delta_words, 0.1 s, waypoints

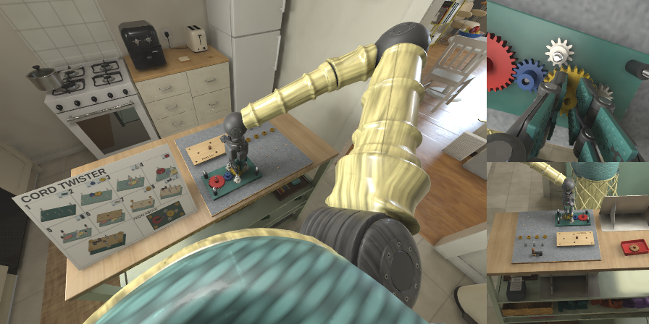R -27 616 494, 0 100 0, 86 0 52, 14. Base. Head -36 50. Camera 1593, 0 76 65, 100 0 0

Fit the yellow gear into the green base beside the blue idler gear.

R down 10 cw 1 close 14 B500500500 E502499
